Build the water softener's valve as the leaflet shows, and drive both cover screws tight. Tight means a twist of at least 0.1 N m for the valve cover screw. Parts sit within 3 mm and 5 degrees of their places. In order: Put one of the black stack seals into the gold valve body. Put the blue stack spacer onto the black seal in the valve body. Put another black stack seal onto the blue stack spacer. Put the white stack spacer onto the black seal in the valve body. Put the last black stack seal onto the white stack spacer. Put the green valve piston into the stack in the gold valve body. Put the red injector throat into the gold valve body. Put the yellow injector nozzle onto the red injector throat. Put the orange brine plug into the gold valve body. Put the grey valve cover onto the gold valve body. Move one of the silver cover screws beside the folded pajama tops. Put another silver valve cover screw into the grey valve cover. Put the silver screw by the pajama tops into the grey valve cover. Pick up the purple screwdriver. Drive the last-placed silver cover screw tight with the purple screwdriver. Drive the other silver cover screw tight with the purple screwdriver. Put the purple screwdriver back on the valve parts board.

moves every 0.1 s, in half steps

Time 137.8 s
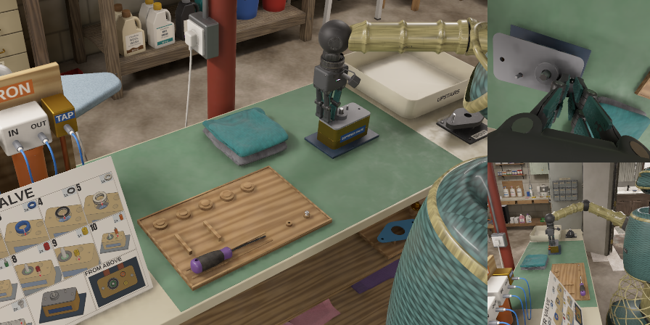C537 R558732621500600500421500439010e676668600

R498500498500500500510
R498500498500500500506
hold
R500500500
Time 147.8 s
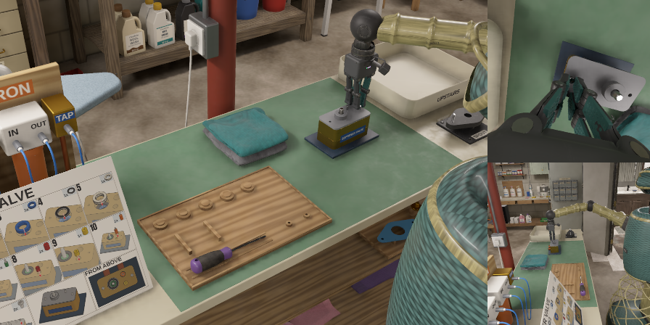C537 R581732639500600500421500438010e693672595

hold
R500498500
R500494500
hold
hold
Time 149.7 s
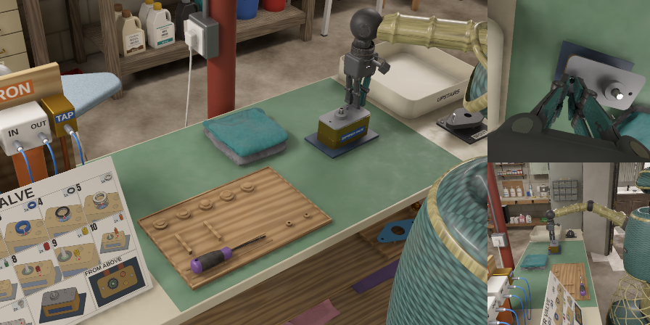C537 R581732640500600500421500439010e693672595

R498502498
R498502498
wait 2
R500498500
R500494498
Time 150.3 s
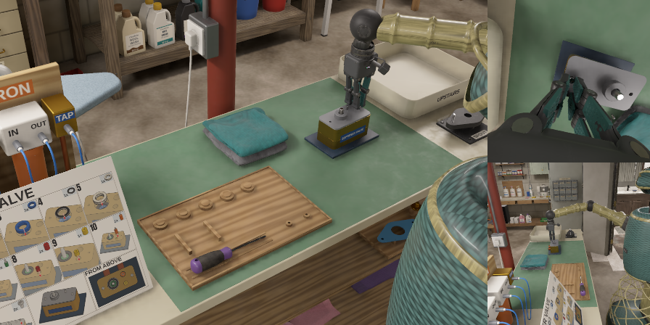C537 R581732640500600500421500438010e693672595

hold
R498496496
R496500496
R498504498
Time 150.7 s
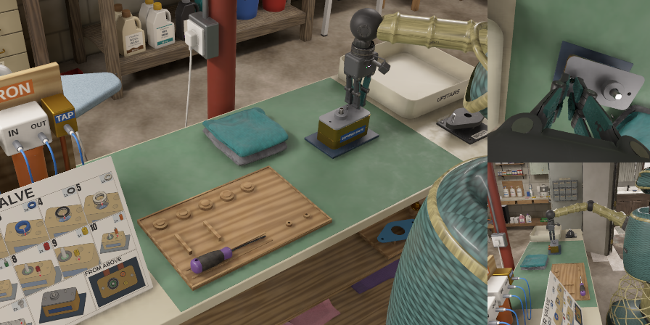C537 R581732639500600500421500438010e693672595

hold
R500502498
R498502498
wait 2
R498498500
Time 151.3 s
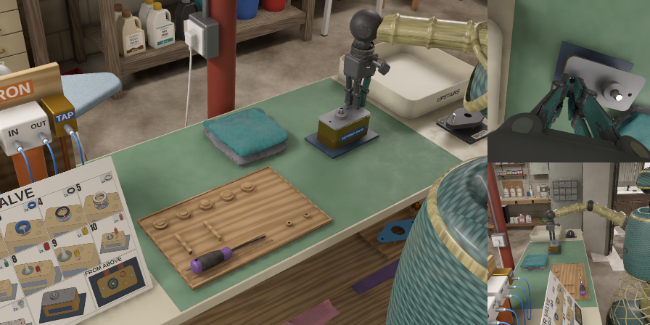C537 R581732639500600500421500438010e693672595

R500494500
hold
R502496498
R502500498
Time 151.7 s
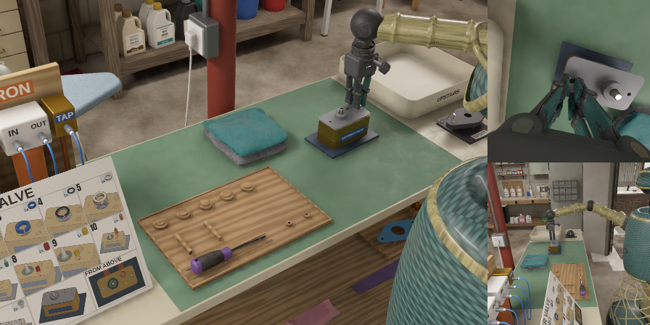C537 R581732639500600500421500438010e693672595

R502504500
R500504500
R498502498
R498500498
R498500498
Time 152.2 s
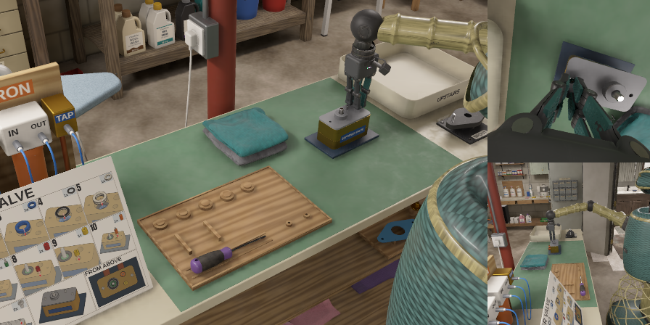C537 R581732639500600500421500438010e693672595

hold
hold
R498498498500500500506
hold
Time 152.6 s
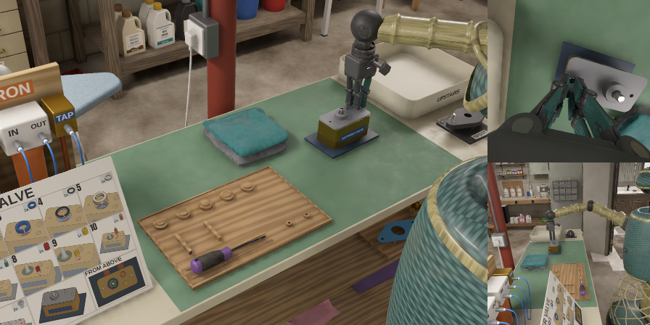C537 R581733639500600500421500438010e693672595

hold
hold
R500494498
R500486498
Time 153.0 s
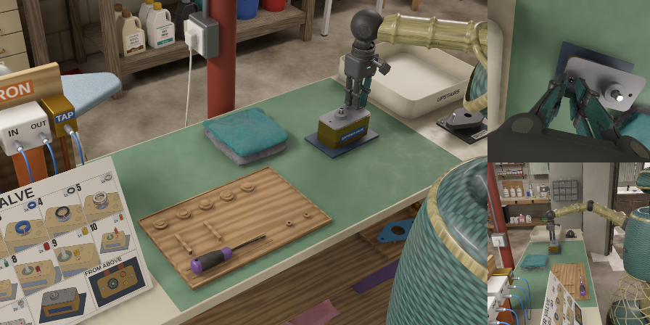C537 R581732639500600500421500438016e693672595

R498480498
R498482498
R495478493500502500534
R487470485500504500500
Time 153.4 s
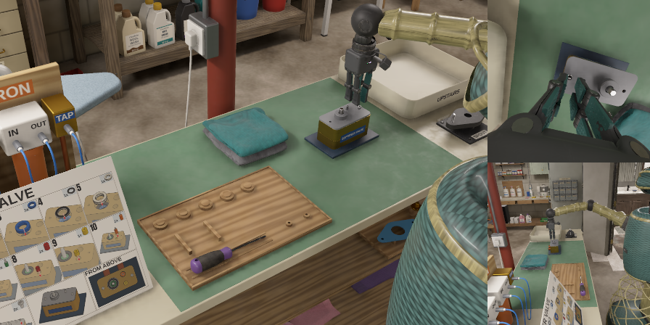C537 R581728639500600500421500439017e693671595

R475462465502510500500e488490503
R459460444504518498500e477486506
R443468424504524498500
R429478407506530499500
